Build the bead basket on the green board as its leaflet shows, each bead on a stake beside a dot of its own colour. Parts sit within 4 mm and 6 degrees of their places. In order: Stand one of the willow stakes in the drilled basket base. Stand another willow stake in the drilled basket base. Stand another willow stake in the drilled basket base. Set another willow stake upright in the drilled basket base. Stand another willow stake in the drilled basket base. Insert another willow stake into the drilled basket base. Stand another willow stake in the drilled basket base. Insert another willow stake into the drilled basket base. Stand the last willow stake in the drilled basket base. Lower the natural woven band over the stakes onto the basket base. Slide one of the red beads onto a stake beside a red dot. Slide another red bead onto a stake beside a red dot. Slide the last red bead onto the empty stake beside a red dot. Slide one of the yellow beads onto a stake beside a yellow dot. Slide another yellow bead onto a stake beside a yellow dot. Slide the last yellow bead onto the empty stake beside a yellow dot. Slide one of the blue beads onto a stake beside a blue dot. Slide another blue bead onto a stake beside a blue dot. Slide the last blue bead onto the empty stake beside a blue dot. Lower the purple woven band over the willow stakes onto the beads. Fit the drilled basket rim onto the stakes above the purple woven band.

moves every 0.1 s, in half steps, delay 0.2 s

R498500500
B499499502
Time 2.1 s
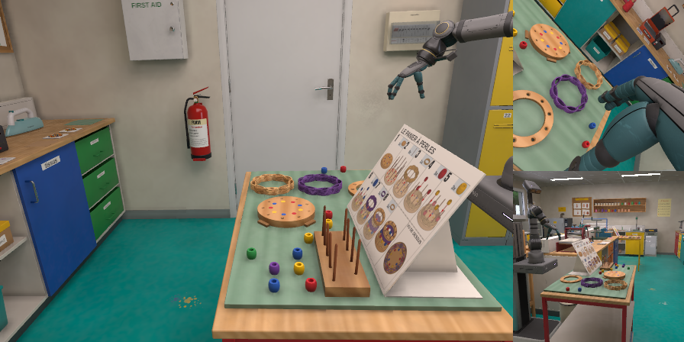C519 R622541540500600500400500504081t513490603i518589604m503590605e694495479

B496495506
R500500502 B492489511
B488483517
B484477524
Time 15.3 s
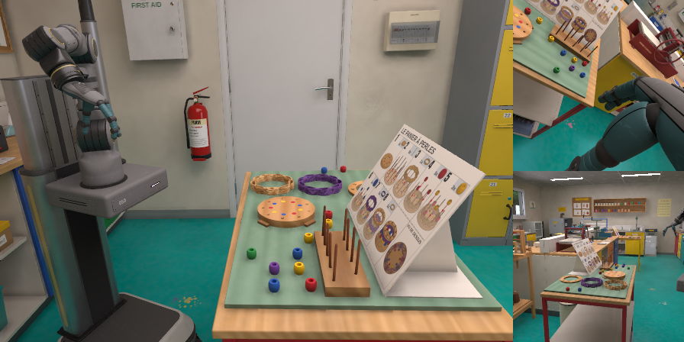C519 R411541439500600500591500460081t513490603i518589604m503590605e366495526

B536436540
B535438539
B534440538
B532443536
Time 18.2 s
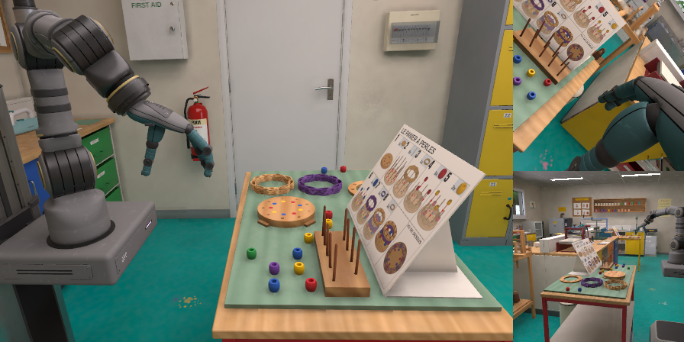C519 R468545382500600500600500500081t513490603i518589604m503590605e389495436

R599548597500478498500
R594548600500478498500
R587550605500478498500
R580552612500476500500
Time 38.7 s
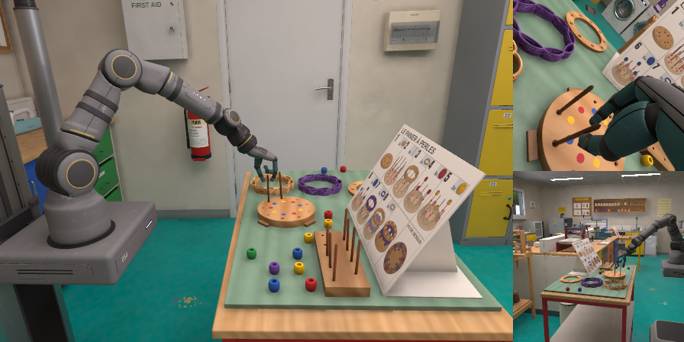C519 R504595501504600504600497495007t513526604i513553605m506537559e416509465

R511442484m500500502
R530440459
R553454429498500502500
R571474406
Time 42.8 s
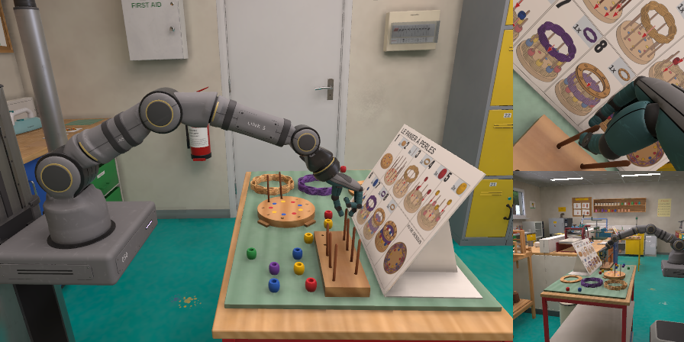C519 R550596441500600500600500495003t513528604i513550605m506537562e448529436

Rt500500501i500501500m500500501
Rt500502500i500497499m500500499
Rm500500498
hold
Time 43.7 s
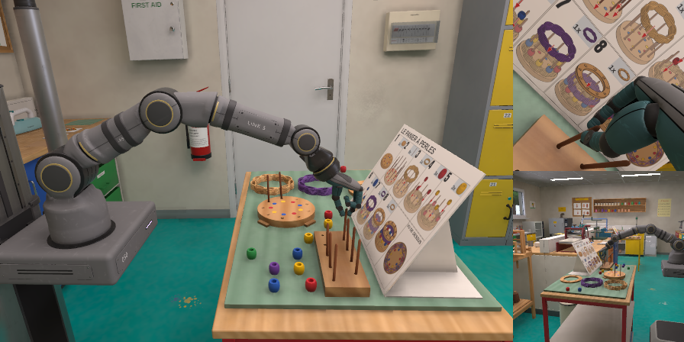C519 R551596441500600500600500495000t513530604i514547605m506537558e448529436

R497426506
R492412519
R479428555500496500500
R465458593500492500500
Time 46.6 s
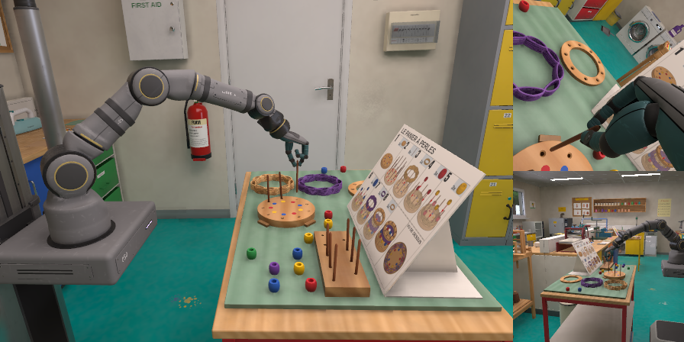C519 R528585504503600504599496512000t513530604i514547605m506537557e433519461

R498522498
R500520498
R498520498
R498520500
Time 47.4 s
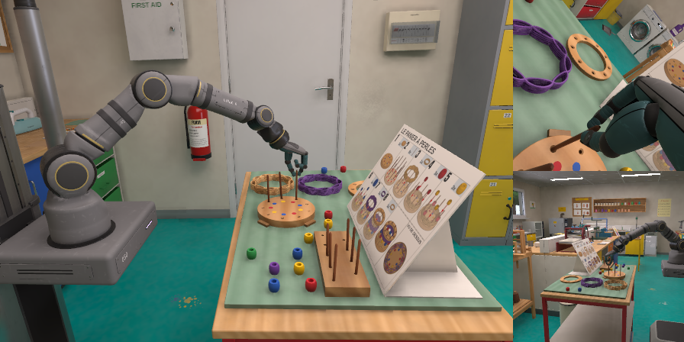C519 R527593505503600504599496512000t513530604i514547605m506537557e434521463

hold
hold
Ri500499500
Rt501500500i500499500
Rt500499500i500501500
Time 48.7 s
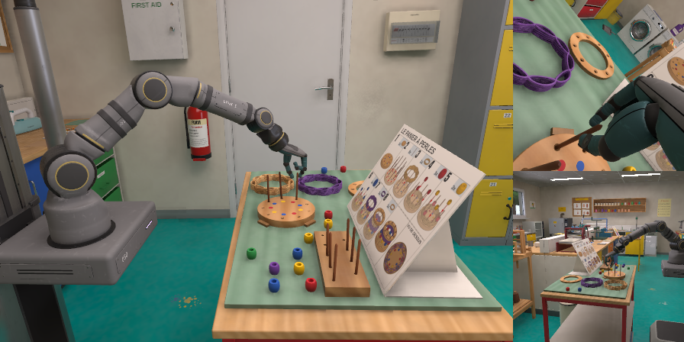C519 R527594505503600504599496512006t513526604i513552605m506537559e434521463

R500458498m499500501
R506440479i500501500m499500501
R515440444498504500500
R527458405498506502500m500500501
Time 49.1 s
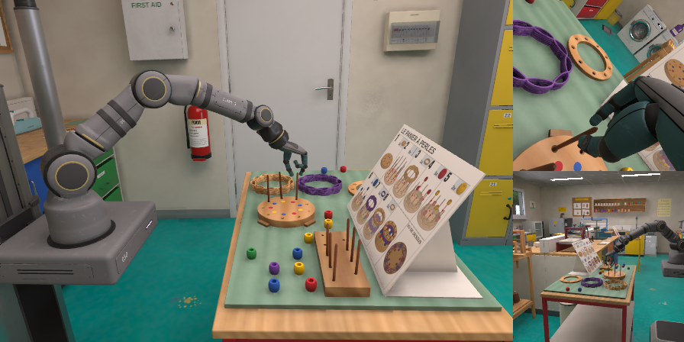C519 R527591505503600504599496512008t513525604i513554606m505537561e434521463

R534478378498508502500
R539492365498508502500
R540500361498508502500
R540502359498508502500
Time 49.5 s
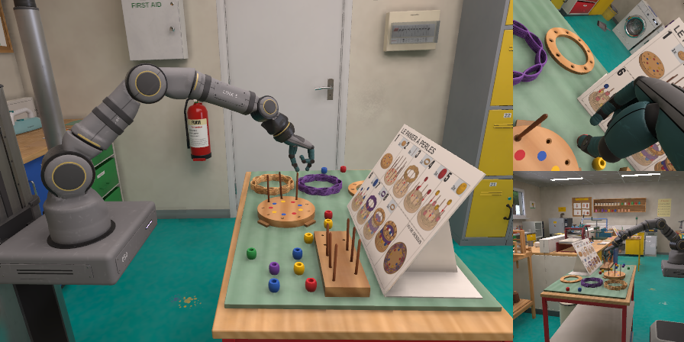C519 R531585491503600503600497509008t513525604i513554605m505537562e434517457

R540502359500510502500
R540502359500510502500
R540502359498510502500
R540502359498508502500
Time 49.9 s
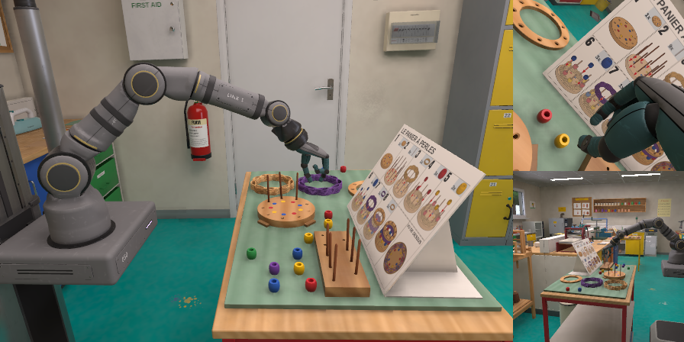C519 R537585469502600502600498504008t513525604i513554605m505537562e437516448

R540504359498508502500
R539504363498508502500
R538504369498508502500
R532514390498508502500
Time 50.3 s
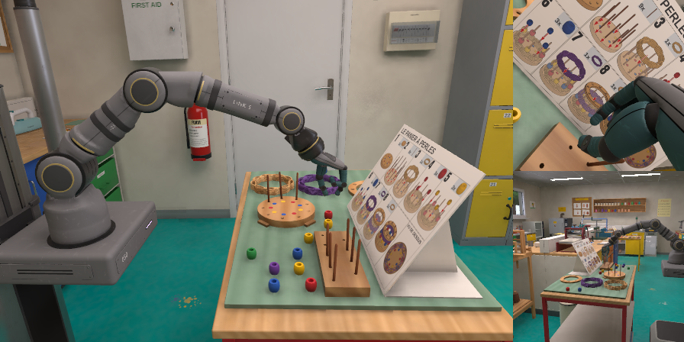C519 R544586446501600501600499499008t513525604i513554605m505537562e441518438

R521530423
R512546458
R505552483
R502546492
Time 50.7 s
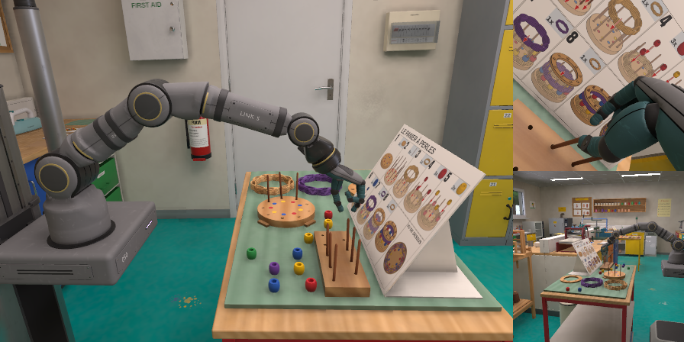C519 R548589429500600500600500495008t513525604i513554605m505537562e445524430

hold
R498514498
hold
hold
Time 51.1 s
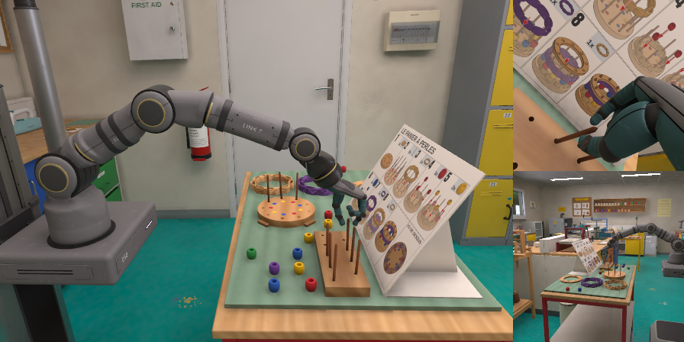C519 R549595428500600499600500495008t513525604i513554605m505537562e447527429

hold
R500498500
hold
R500498502
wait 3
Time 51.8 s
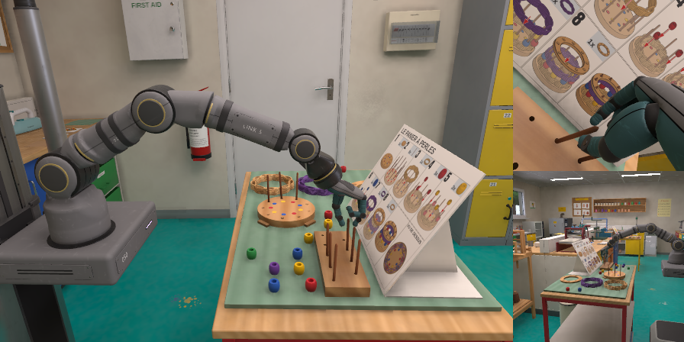C519 R549596428500600499600500495008t513525604i513554605m505537562e447527429

hold
R500502498t500501500i500499500
Rt500503500i500496500
hold
Rt500503500i500496500
Rt500503500i501496500
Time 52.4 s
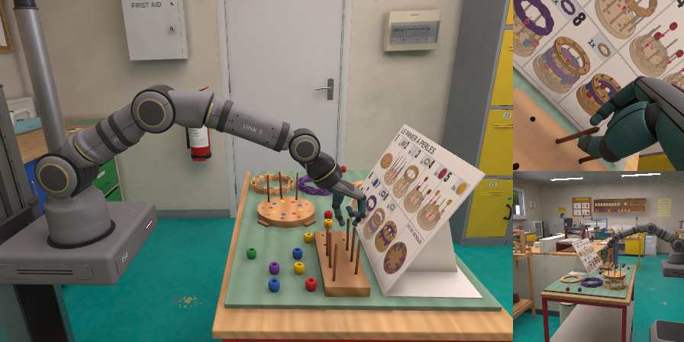C519 R549596428500600499600500495007t513526604i513553605m505537562e447527429

Ri500497500
Rt500501500
Rt500502499i500497499m500499498
Rt500499500i500499500m500499501
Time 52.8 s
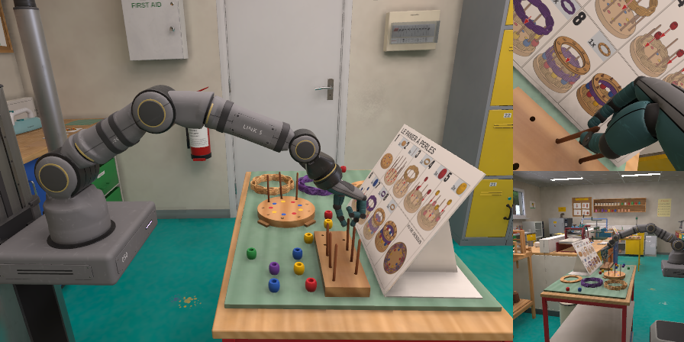C519 R549596428500600499600500495001t513529604i514548605m505537562e447527429

Rt500502499i501497499m500500499
Rt500502500m500500498
hold
Rm500500497
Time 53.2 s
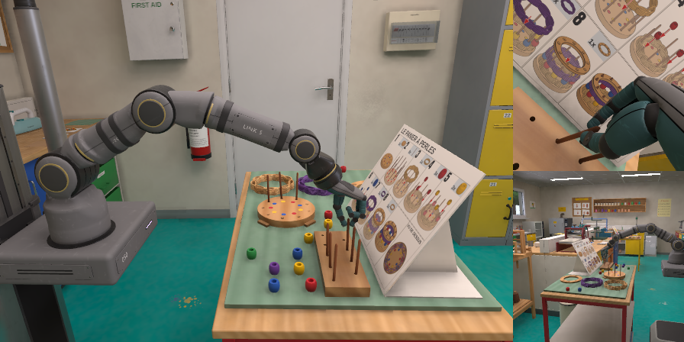C519 R549596428500600499600500495000t513529604i514547605m505536562e447527429

hold
hold
R498480500t500503499m500500499
R498458500
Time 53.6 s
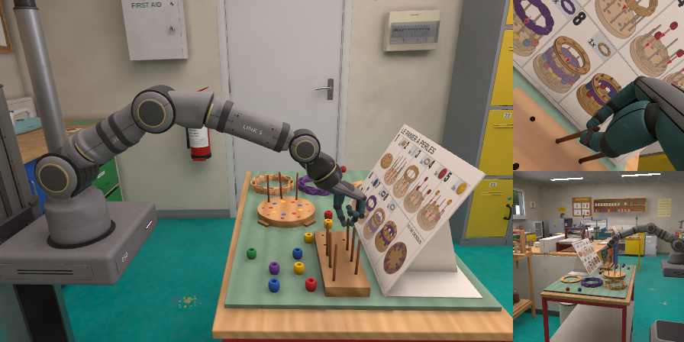C519 R549596428500600499600500495000t513530604i514546605m505537558e447527429

R495426505
R487412514
R463428546
R438458577t501502500
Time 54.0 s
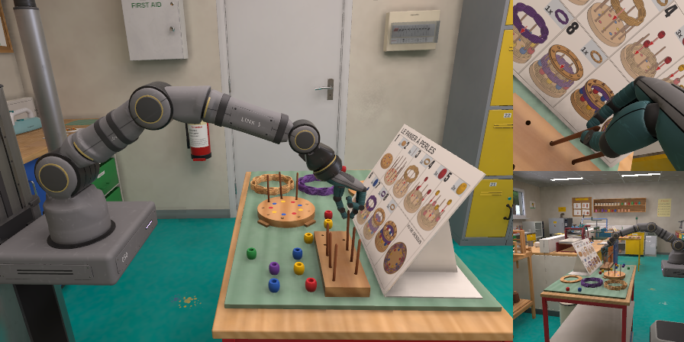C519 R548589428500600499600500495000t513531604i514546605m505537558e446526429

R418486604500500498500
R411498611498500498500
R408502614
R410502615
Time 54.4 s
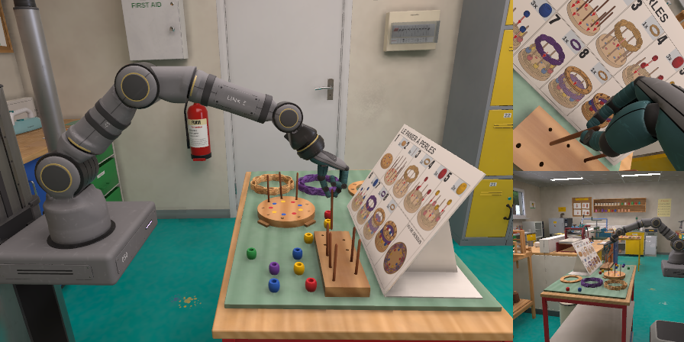C519 R539582441501600499600499495000t513531604i514546605m505537558e438516435

R410502615500500500500
R410502615
R410502615498500500500
R410504615498500500500
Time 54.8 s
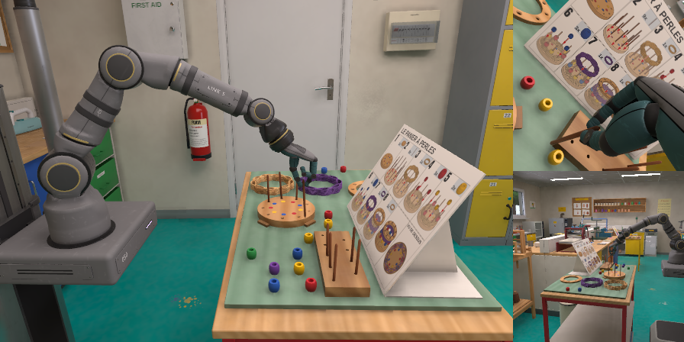C519 R525582459502600499600498495000t513531604i514546605m505537558e427507444

R410504615
R413504611
R424502595500500500500
R440500576
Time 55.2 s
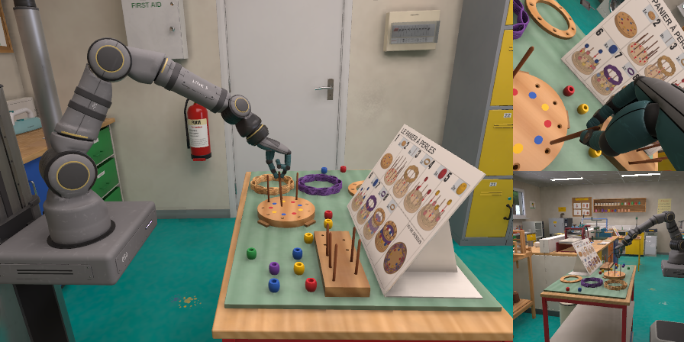C519 R510583478503600498600497495000t513531604i514546605m505537558e417503452

R463500546
R481500523500500500500
hold
hold
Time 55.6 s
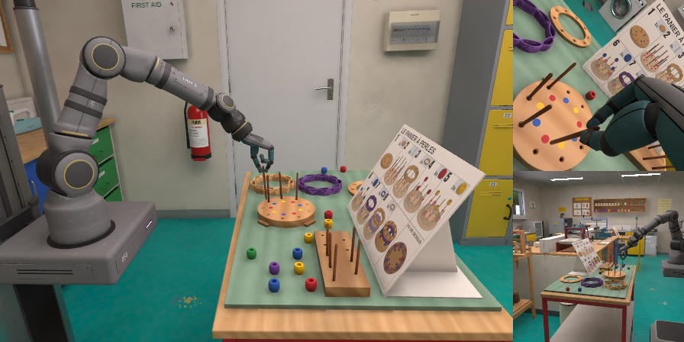C519 R501583490503600498600497495000t513531604i514546605m505537558e412502455

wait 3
R501500496
hold
hold
R503500496
hold
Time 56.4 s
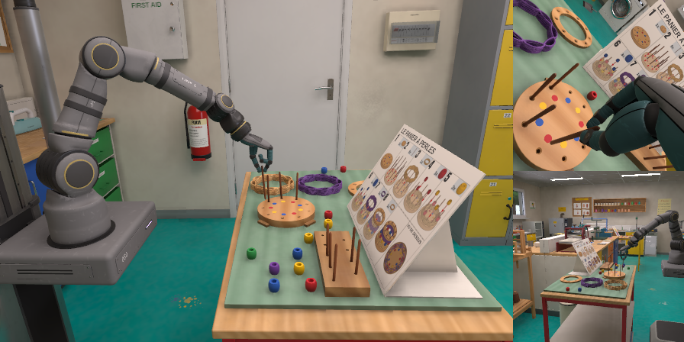C519 R500584491503600498600497495000t513531604i514546605m505537558e411502456

hold
hold
R492510500
R484520501
R484524501
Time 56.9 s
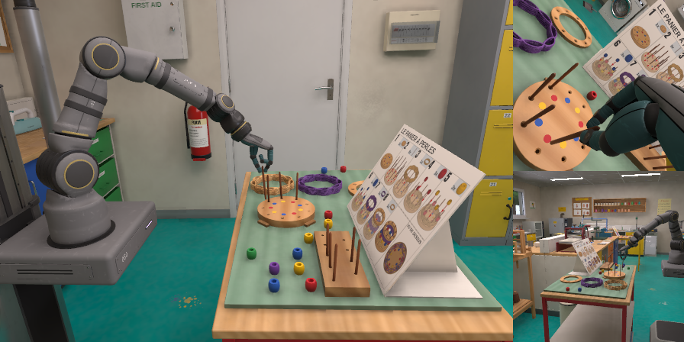C519 R501584490503600498600497495000t513531604i514546605m505537558e411502456

R490518500e502502500
R498516500e506502501
R500518498
R500520498
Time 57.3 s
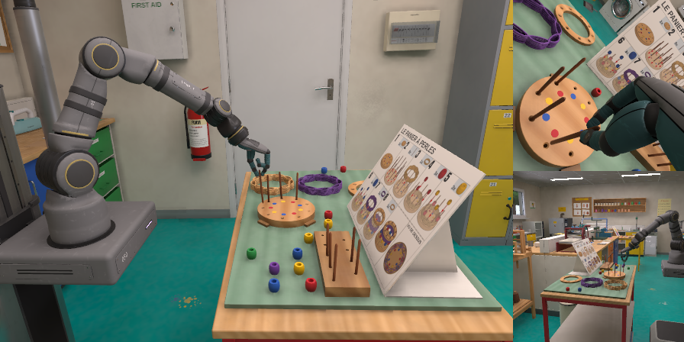C519 R498587491503600498600497495000t513531604i514546605m505537558e411503456

R500520498
R503520496
R505520495
R509522494
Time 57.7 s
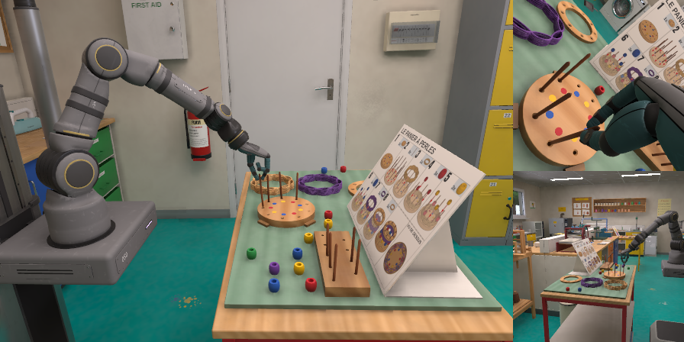C519 R498590491503600498600497495000t513531604i514546605m505537558e412503457

R512522492
hold
R507508495
hold
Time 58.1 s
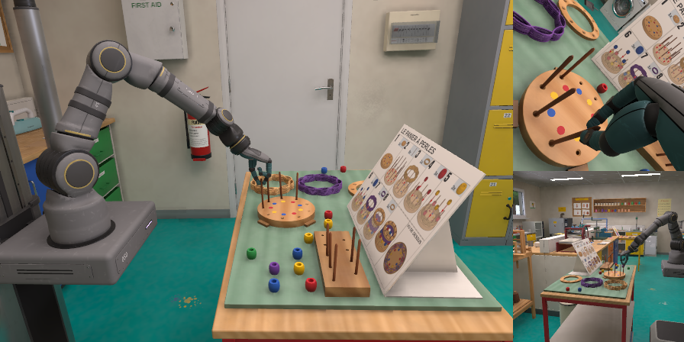C519 R500594490503600498600497495000t513531604i514546605m505537558e414504459

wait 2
Rt500502499
Rt500501500i500499500
Rt500499500i500501500
Rt500498500i500501500
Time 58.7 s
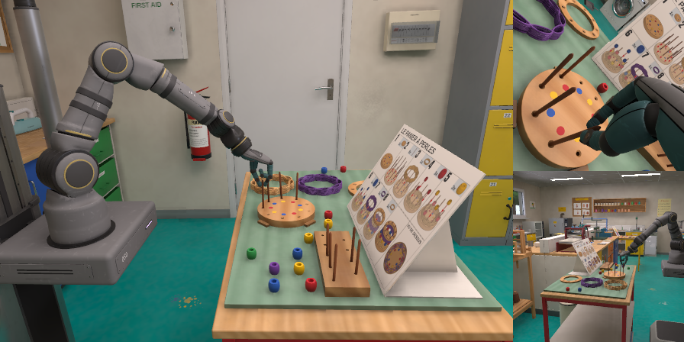C519 R500595490503600498600497495000t513531604i514546605m505537558e414505459

Rt500498500i500502500
Rt500497500i500503500
Rt500496500i499505500m500500501
Ri499505500m500500502
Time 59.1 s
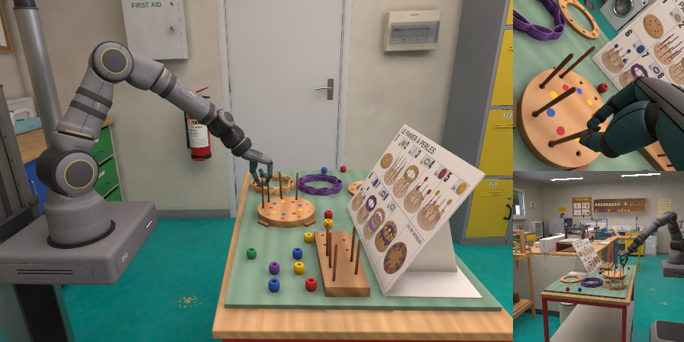C519 R500594490503600498600497495000t513529604i514548605m505537558e414505459

hold
Rm500500502
R500496498m500500502
R500474498
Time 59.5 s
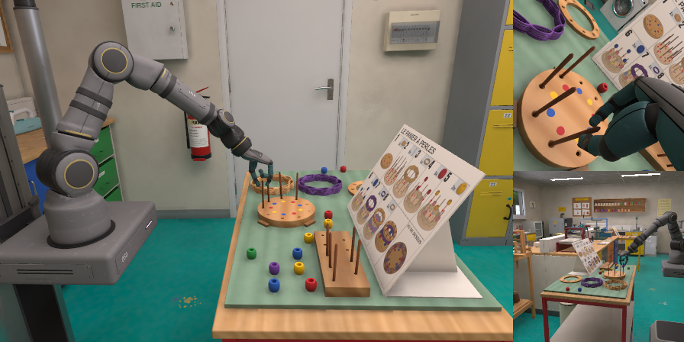C519 R500594490503600498600497495007t513525604i513553605m505537559e414505459

R504450493i499501500m500500502
R516440469
R533446435
R549466404
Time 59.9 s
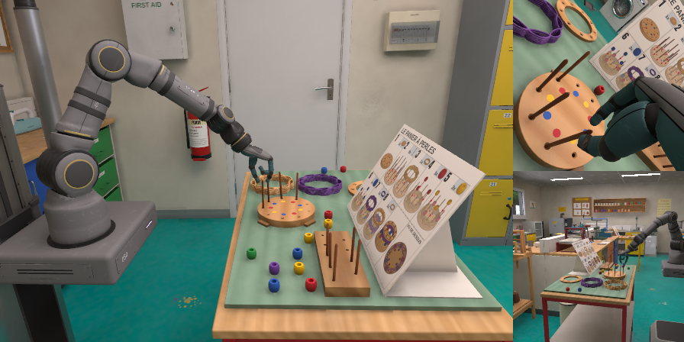C519 R500590490503600498600497495008t513525604i513554605m505537561e414504458

R559484387502502502500
R565496378
R565502376
R565502374
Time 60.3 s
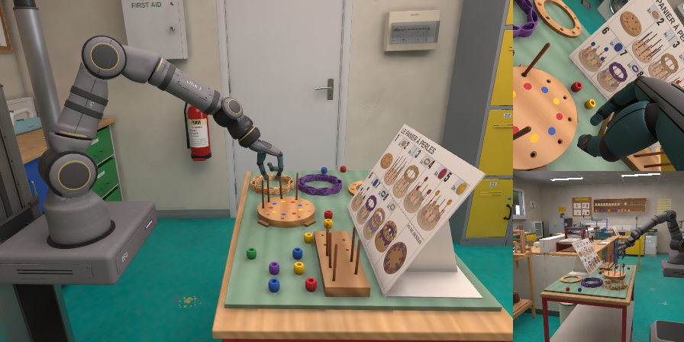C519 R508585476503600498600497495008t513525604i513554605m505537562e415502451

R565504374
R565502374502500502500
R565502374
R565502374
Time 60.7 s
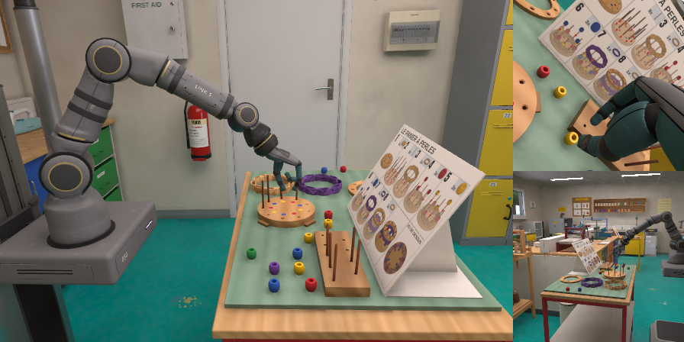C519 R518585456502600498600498494008t513525604i513554605m505537562e421503444

R565504376
R562506382502500500500
R556510391
R540524420
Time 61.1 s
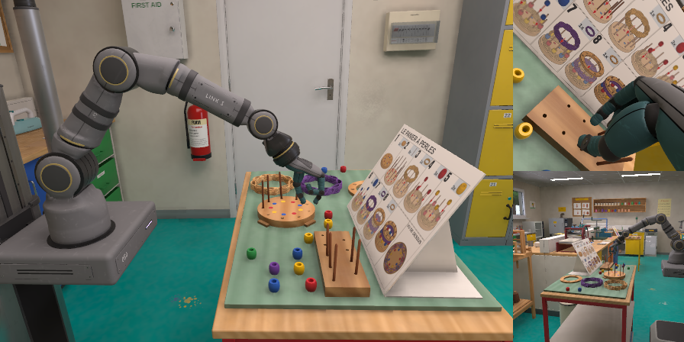C519 R529586436501600499600499494008t513525604i513554605m505537562e429507435

R524538450
R511550478
R504550493
R500536498
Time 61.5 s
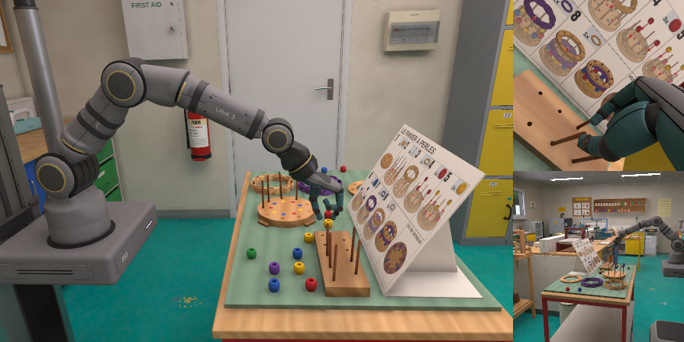C519 R535590423500600500600500494008t513525604i513554605m505537562e436513427

R500520500
hold
hold
hold
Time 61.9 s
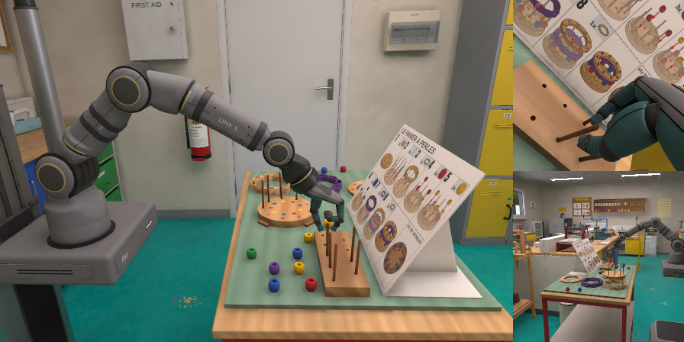C519 R535596423500600500600500494008t513525604i513554605m505537562e438516426

hold
hold
hold
R498498500
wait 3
R502502498
R505502497t499502500i500499500
Rt499504500i500496500
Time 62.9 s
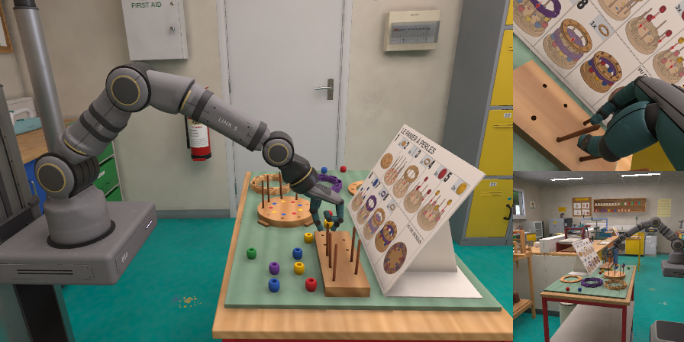C519 R535596423500600500600500494008t513525604i513554605m505537562e438516426

hold
R502500498t500504500i500496500
Rt500499500i500499500
Rt501503499i501497499m500500499
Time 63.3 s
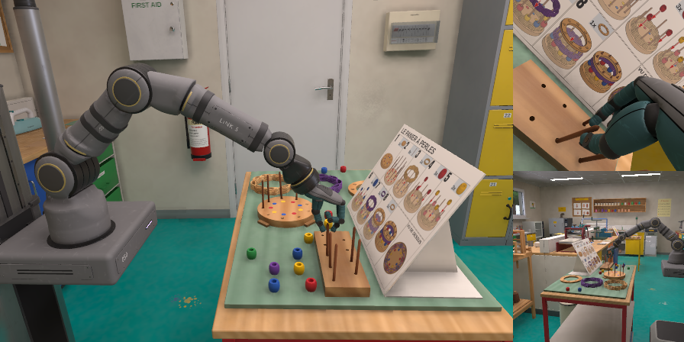C519 R536596423500600500600500494003t512529604i513551605m505537562e438516426

Rt500501500i500499500m500500501
Ri500499500m500499500
Rt500502500i500498500m500500498
Ri500497499m500500497
Rt500499500i500501500m500500501
